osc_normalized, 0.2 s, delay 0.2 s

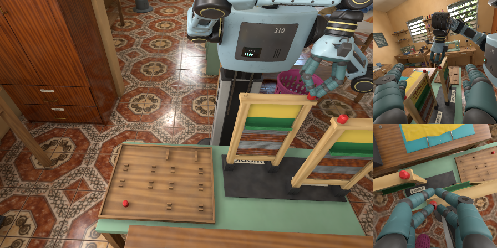R 414 73 1203, 32 -9 -94, -26 -96 0, 0, tips 18 -7 131, 19 7 130, -19 10 130, -19 -10 130. L 317 325 1294, 35 -93 -7, -92 -33 -22, 112, tips 19 66 131, 19 -66 131, -19 -66 131, -19 66 131. Base. Camera 890 -250 1556, -69 -2 -73, -4 100 1

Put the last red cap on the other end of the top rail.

[0.064, -0.284, 0.001, 0.037, -0.004, -0.034, 0.32, 0.000, -0.006, -0.003, 0.000, 0.000, 0.000, 0.000, 0.000, 0.000, 0.000, 0.000, 0.000, -0.004, -0.004, 0.002, 0.000, 0.000, 0.000, -1.00, 0.000, 0.000, 0.000, 0.000, 0.000, 0.000, 0.000, 0.000, 0.000, 0.000, 0.000, 0.000, 0.000, 0.000, 0.000]
